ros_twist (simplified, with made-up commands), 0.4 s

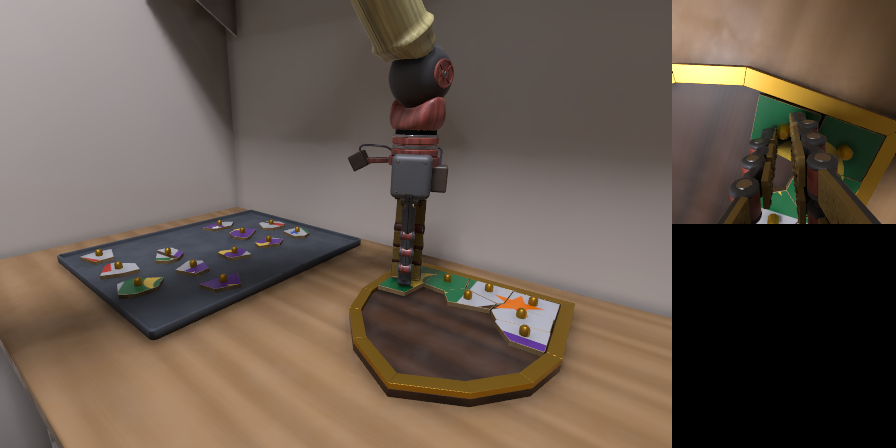R 622 -369 42, 0 0 -100, 99 13 0, 11. Base. Camera 127 -460 265, 88 37 -29, 39 -92 1

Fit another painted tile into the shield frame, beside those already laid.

twist: {linear: {x: 0.008, y: 0.002, z: -0.008}, angular: {x: 0.00, y: 0.00, z: 0.00}}
gripper: {position: 0.000}
cmd_vel: {linear: {x: 0.000, y: 0.000}, angular: {z: 0.000}}
